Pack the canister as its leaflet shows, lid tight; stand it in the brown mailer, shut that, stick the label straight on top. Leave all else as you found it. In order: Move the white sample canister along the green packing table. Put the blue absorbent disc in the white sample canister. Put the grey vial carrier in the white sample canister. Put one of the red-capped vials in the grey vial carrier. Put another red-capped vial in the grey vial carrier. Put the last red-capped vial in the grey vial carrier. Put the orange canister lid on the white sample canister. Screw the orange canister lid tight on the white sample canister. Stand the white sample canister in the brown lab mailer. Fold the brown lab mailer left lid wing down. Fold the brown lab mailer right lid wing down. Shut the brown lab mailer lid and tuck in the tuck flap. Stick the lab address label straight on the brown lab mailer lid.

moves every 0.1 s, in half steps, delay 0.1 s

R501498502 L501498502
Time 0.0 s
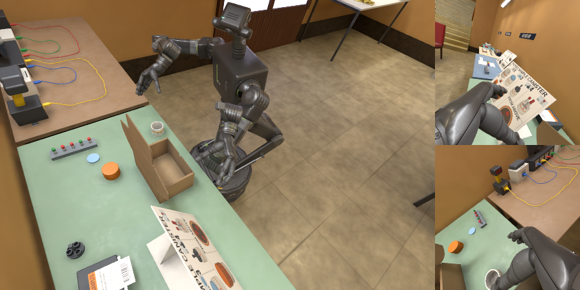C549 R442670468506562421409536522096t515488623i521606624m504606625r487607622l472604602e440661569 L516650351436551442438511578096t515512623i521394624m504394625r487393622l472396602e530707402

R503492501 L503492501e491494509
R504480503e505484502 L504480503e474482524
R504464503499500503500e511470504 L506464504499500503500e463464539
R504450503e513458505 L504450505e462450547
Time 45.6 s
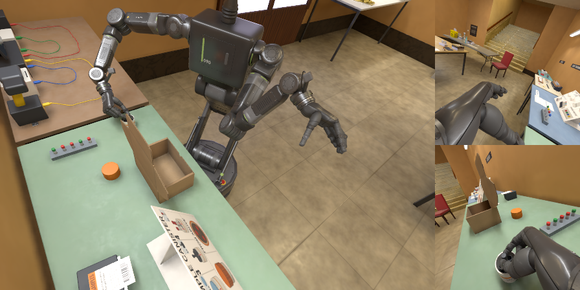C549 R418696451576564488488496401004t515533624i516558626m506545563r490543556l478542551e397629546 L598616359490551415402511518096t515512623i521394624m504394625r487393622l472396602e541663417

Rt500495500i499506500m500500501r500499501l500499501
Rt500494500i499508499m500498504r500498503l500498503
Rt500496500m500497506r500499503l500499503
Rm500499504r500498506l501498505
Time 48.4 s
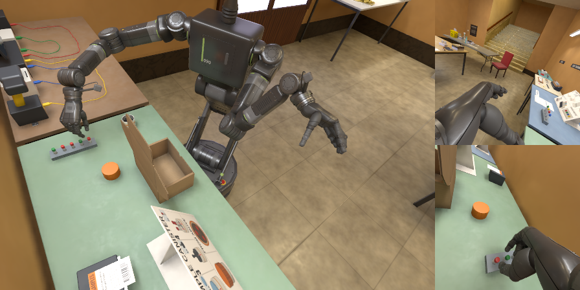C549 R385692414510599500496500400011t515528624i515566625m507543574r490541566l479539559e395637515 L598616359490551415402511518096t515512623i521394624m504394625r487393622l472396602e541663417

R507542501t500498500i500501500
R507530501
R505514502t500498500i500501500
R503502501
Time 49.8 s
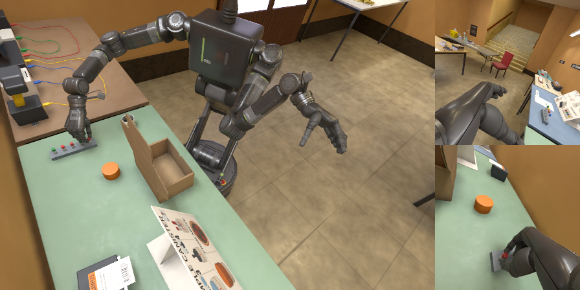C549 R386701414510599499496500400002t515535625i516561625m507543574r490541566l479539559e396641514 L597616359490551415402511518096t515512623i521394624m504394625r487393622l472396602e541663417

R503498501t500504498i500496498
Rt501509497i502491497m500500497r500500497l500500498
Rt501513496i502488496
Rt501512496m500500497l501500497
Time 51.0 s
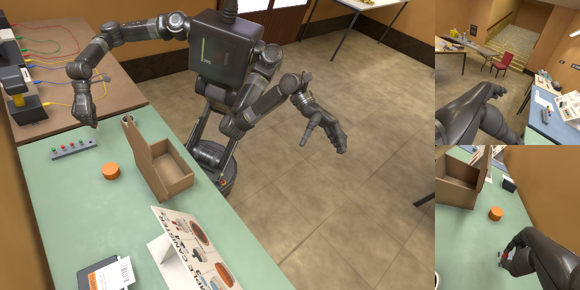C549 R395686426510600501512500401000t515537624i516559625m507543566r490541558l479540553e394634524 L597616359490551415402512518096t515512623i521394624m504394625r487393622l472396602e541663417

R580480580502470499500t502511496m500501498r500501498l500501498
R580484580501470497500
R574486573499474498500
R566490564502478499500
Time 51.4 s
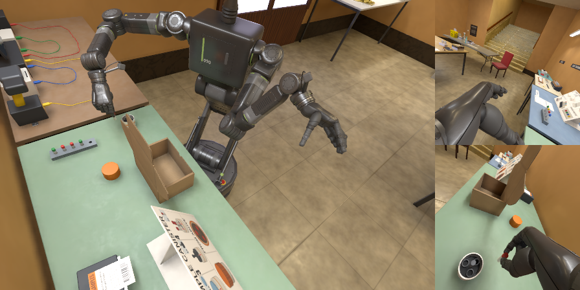C549 R410683442509600503532500405000t515537624i516559625m507544563r490542556l478541551e394626537 L598616359490551415402511518096t515512623i521394624m504394625r487393622l472396602e541663417

R550494545502484499500
R525498521
hold
hold
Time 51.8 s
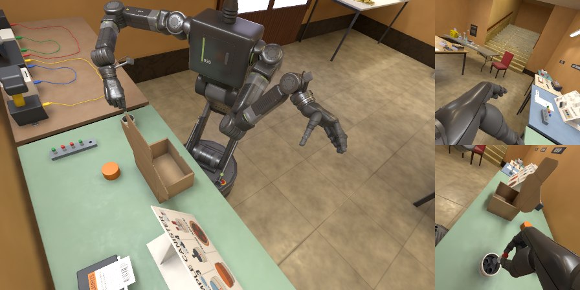C549 R418682449509600504540500409000t515537624i516559625m507544563r490542556l478541551e395620544 L598616359490551415402511518096t515512623i521394624m504394625r487393622l472396602e541663417

R502498499
hold
R511502506
R529510515
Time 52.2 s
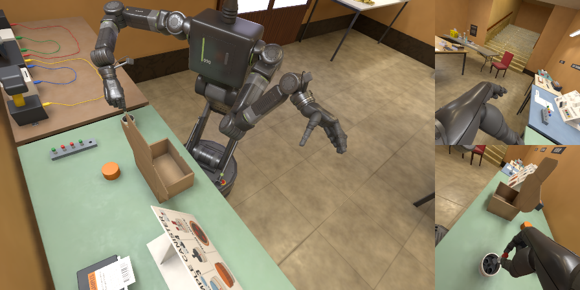C549 R418682449509599504540500408000t515537624i516559625m507544563r490542556l478541551e395620544 L598616359490551415402511518096t515512623i521394624m504394625r487393622l472396602e541663417

R534526520
R522544514
R509550505
R502542499
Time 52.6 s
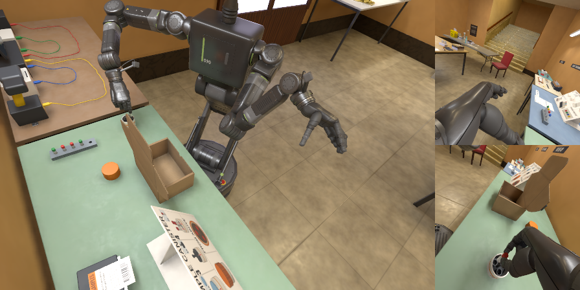C549 R422689452509599504540500408000t515537624i516559625m507544563r490542556l478541551e395619545 L598616359490551415402511518096t515512623i521394624m504394625r487393622l472396602e541663417

R501528497
R502520499
R502512499
hold
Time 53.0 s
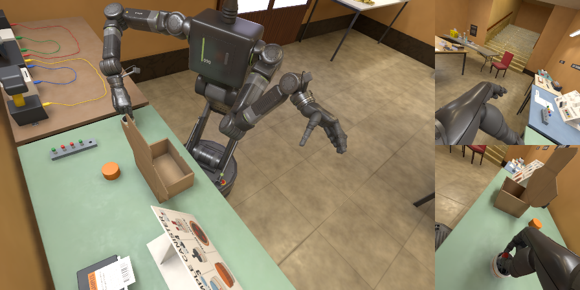C549 R422695452510599504540500408000t515537624i516559625m507544563r490542556l478541551e395622544 L598616359490551415402511518096t515512623i521394624m504394625r487393622l472396602e541663417

R502500499
hold
hold
R503506501
R503514501
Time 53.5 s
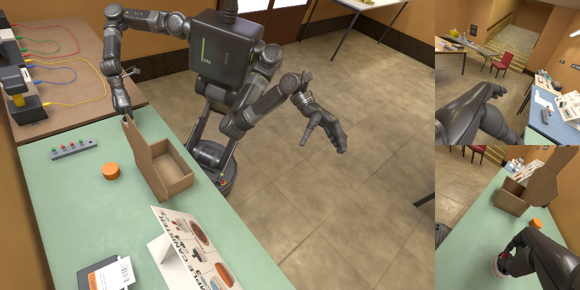C549 R422695452510599504540500408000t515537624i516559625m507544563r490542556l478541551e395623544 L598616359490551415402511518096t515512623i521394624m504394625r487393622l472396602e541663417

R502512499
R502504499
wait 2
Rt501506498i501494498
Rt500499500i500499500
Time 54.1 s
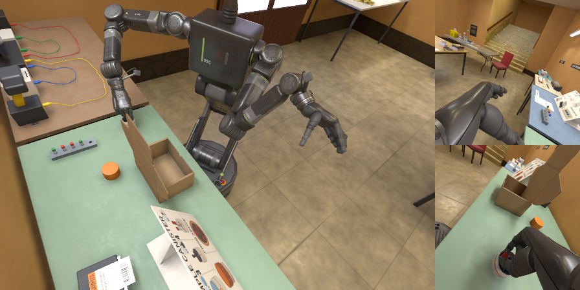C549 R423697452509599504540500408000t515537624i516559625m507544563r490542556l478541551e395624543 L598616359490551415402511518096t515512623i521394624m504394625r487393622l472396602e541663417

Ri500501500
Rt500499500i500502500
Rt500499500i500502500
Rt500497500i499503500
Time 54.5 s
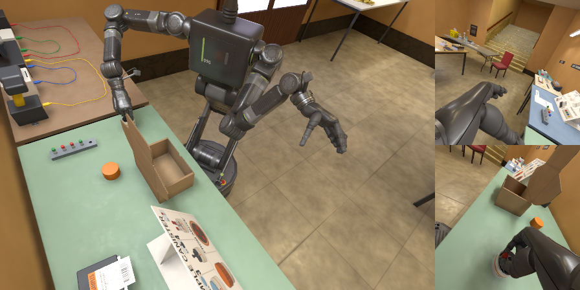C549 R423697452509599504540500408003t515535624i516561625m507544563r490542556l478541551e395624543 L598616359490551415402511518096t515512623i521394624m504394625r487393622l472396602e541663417

hold
Ri500502500
hold
hold
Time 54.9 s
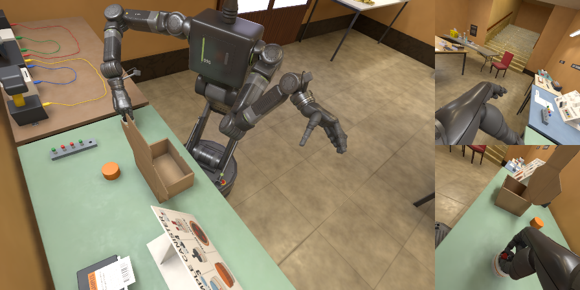C549 R423697452509599504540500408007t515532624i516564625m507544563r490542556l478541551e395624543 L598616359490551415402511518096t515512623i521394624m504394625r487393622l472396602e541663417

R502492499
R502482499
R496462495t500498500m500499503r500499502l500499501
R487442491500502500500m500500506r500499506l500498505
R466438474500506500500t500498500m499500506r500499505
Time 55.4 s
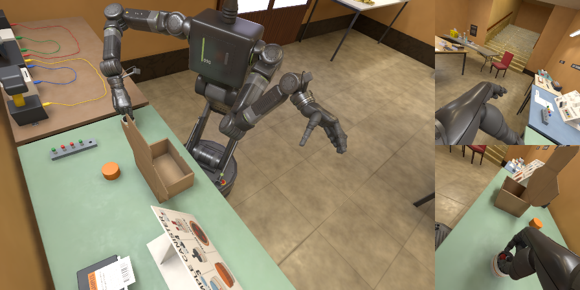C549 R422694452510599504540500408008t515532624i516564625m507544564r490542556l478541551e395622544 L598616359490551415402511518096t515512623i521394624m504394625r487393622l472396602e541663417

R438452452500510500500t500498500i499501500m499500507e493508477
R417470431500514500500m499500505r500500502l501500502
R410482421500516500500m500499503r500500502l501500502
R411490418500518500500m500500502
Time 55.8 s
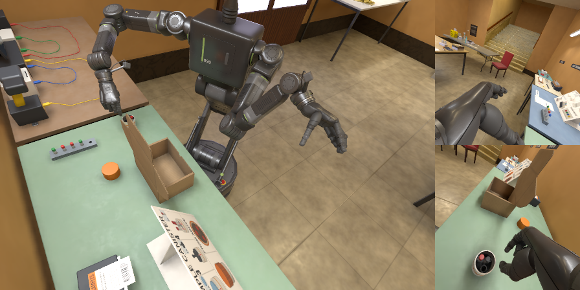C549 R411685444510599503535500406010t515529624i515565625m506543572r490541561l478539556e394623540 L598616360490551415402511518096t515512623i521394624m504394625r487393622l472396602e541663417

R413492419500520500500r500500502l500500502
R413496419499522503500r500500502l500500502
R412498417499524503500r500500502
R414502417499526503500r500500502
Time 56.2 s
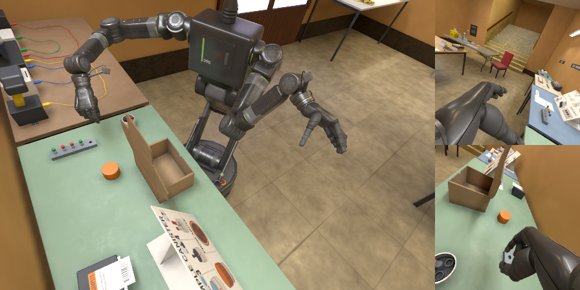C549 R393683428511599502522500402011t515529624i515565625m506543573r490541564l479539558e393632525 L597616359490551415402511518096t515512623i521394624m504394625r487393622l472396602e541663417

R414504417501526502500m500500501e508514405
R422510424501526502500
R434514434499524503500
R455516452499520503500
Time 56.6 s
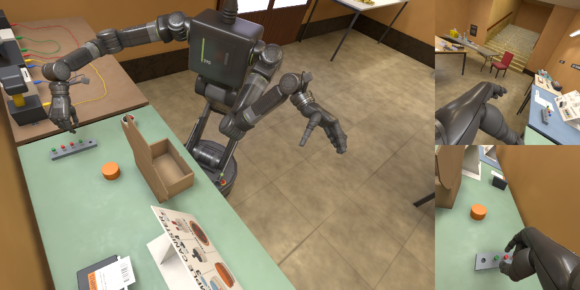C549 R376685411512599501505501400010t515529624i515565625m506543574r490541566l479539559e395636507 L597616359490551415402511518096t515512623i521394624m504394625r487393622l472396602e541663417

R478508477
hold
hold
hold
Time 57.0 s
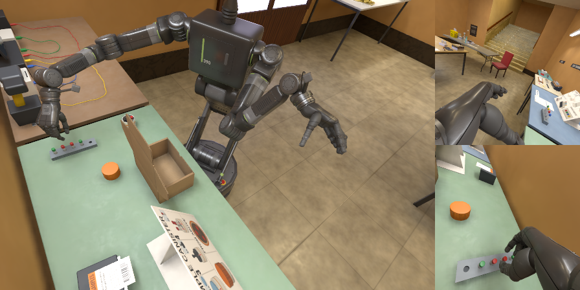C549 R370687405511599500496500400010t515529624i515565625m506543574r490541566l479539559e397637499 L597616359490551415402511518096t515512623i521394624m504394625r487393622l472396602e541663417

R504520500t500498500i500501500
R506542499
R509556500
R507548501
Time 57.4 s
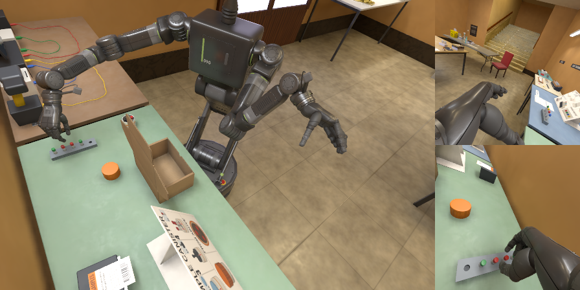C549 R371691405511599500496500400012t515527624i515566625m506543574r490541566l479539559e398639498 L598616359491551415402511518096t515512623i521394624m504394625r487393622l472396602e541663417

R507538501
R507528501
R505514502
hold
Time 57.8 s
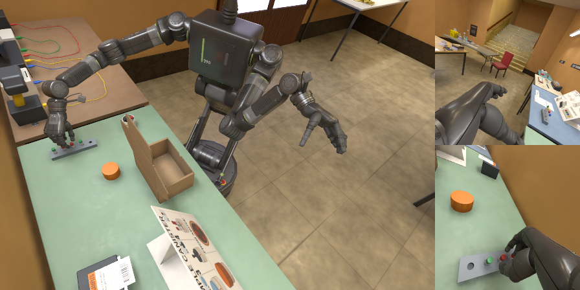C549 R372700405511599500496500400013t515527624i515566625m506543574r490541566l479539559e399642498 L597616359490551415402511518096t515512623i521394624m504394625r487393622l472396602e541663417

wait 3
Rt500502500i500498500
Rt500504500i500496500
Ri500496500
Rt500504500i500495500
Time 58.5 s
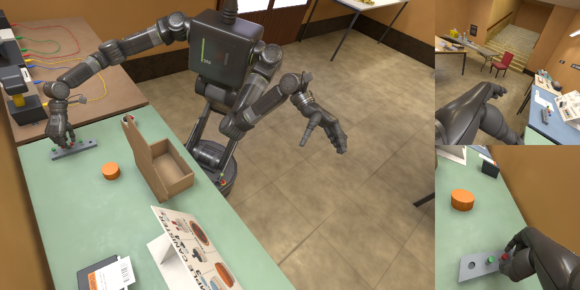C549 R372701405511599500496500400011t515528624i515565625m506543574r490541566l479539559e399643498 L597616359490551415402511518096t515512623i521394624m504394625r487393622l472396602e541663417

Rt500503500i500495500
Rt500503500i500495500
Rt500503500i500495500
Rt500503500i500495500
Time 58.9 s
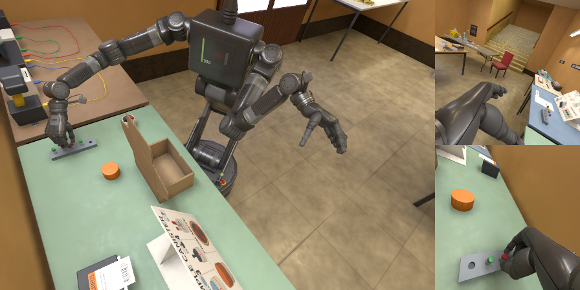C549 R372701405511599500496500400004t515532624i516559626m506543574r490541566l479539559e399643498 L597616359490551415402511518096t515512623i521394624m504394625r487393622l472396602e541663417

Ri501496499
Rt501507498i501492497m500500498r500500498l500500499
Rt502512496i502488495m500500497r500500497l501500497
Rt502513496
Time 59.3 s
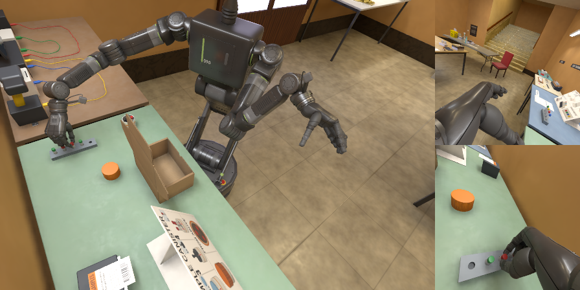C549 R372700405511599500496500400003t515533625i516557626m506543574r490541565l479539559e399643498 L598616359490551415402511518096t515512623i521394624m504394625r487393622l472396602e541663417

R503494501t501514496i502488496m500500497r500500497
R503474501m500500497r500500497l501500498
R504452503498496501500m500500497l500500498
R512440512498482501500t502512496i502487495m500500497r500500497l500500498
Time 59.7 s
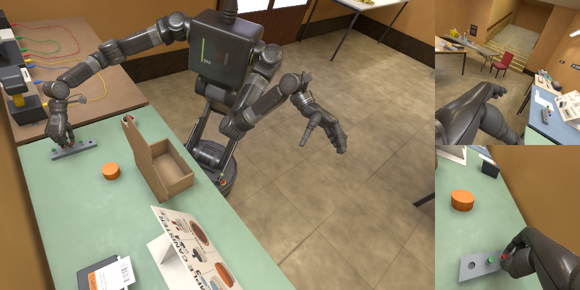C549 R372699405511599500496500400001t514534624i516557626m506544570r490541562l479539556e399642498 L597616359490551415402511518096t515512623i521394624m504394625r487393622l472396602e541663417

R524446524500468500500m500500497l500500498
R535456532500460500500e489480519
R543466535500458500500t502513496m500500497r500501497l500501498
R549472539500458500500
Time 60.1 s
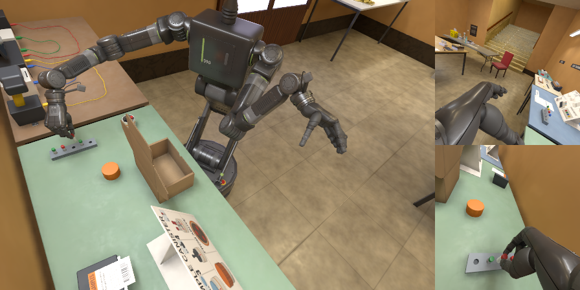C549 R375689409510599501514500401001t514534624i516556625m506544567r490540559l479539553e397639502 L598616359491551415402512518096t515512623i521394624m504394625r487393622l472396602e541663417

R554478539502458499500
R554480539502460499500m500501498r499501499l500501499
R555482541502458499500
R555482542500458500500
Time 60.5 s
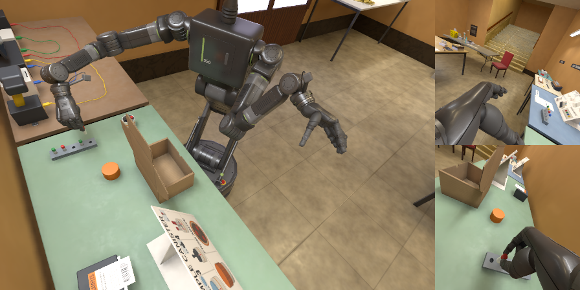C549 R385685416509600504542500409001t514534624i516556625m506544565r490541557l479540552e396637507 L597616359491551415402512518096t515512623i521394624m504394625r487393622l472396602e541663417

R557484542499458498500
R557486542500460500500
R560490543502458499500
R561490544502458499500
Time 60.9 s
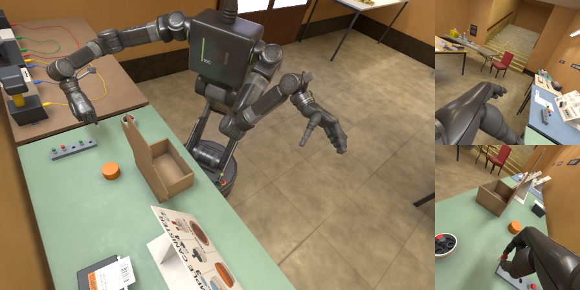C549 R396682425507600506566500425002t514534624i516556625m506545564r490542556l478541551e395637511 L597616359490551415402512518096t515512623i521394624m504394625r487393622l472396602e541663417

R561490544502458499500
R561492544500460500500e497494517
R563496544499460498500e496494515
R561504544500460500500
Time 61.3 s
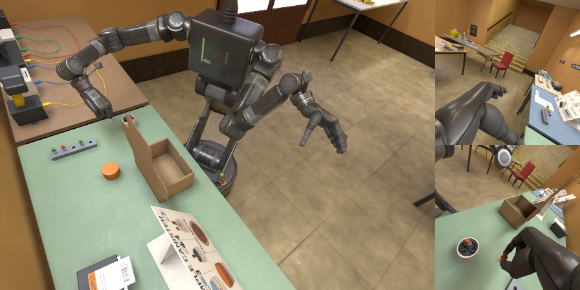C549 R407681434505600509585500447002t514534624i516556625m506545564r490542556l478541551e394636515 L597616359490551415402511518096t515512623i521394624m504394625r487393622l472396602e541663417

R555508541502464499500
R534506526502478499500
R516502510
R503500501500498500500
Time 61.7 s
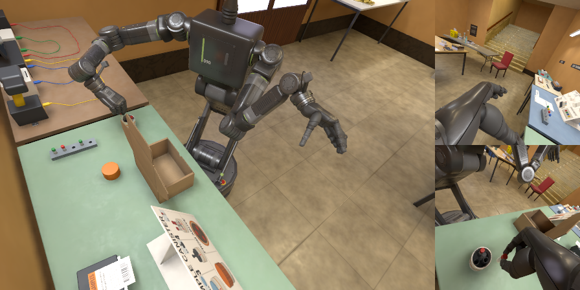C549 R417682441503599510595500468002t514534624i516556625m506545564r490542556l478541551e394636517 L598616359490551415402511518096t515512623i521394624m504394625r487393622l472396602e541663417

hold
hold
R509504520
R513516538
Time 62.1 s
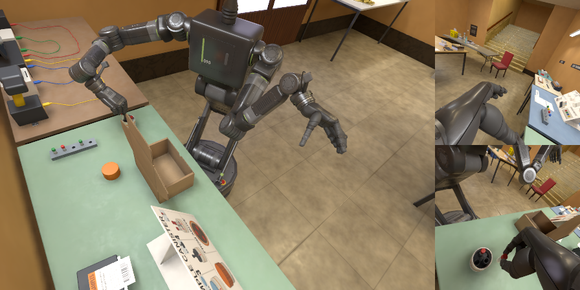C549 R417682441503599510595500469002t514534624i516556625m506545564r490542556l478541551e394636517 L598616359490551415402511518096t515512623i521394624m504394625r487393622l472396602e541663417

R511534532
R505548515t503513496i502488496m500500499r500501499l500501500
R504546503
R502534499
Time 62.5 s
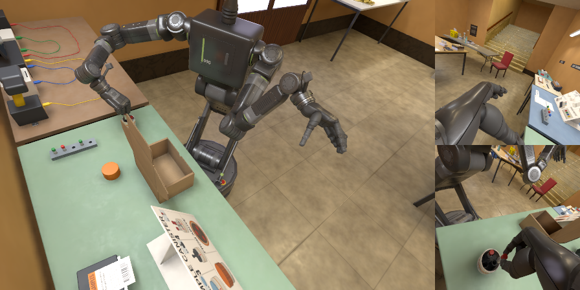C549 R419689447503599510595500469002t515534624i516556625m507545563r490542556l478541551e394637522 L598616359490551415402511518096t515512623i521394624m504394625r487393622l472396602e541663417

R502522499
R502516499
R503508501
hold
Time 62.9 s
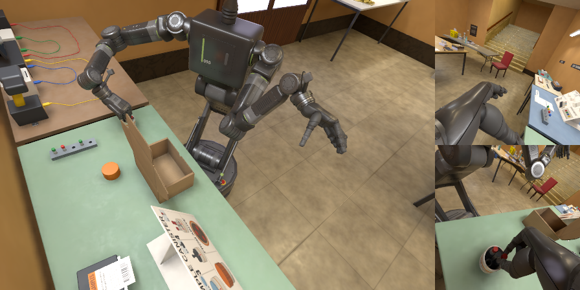C549 R419695447503599510595500469002t515534624i516557626m507545563r490543556l478542551e395639522 L598616359490551415402511518096t515512623i521394624m504394625r487393622l472396602e541663417

hold
hold
R502506499
R502512499
R503512501
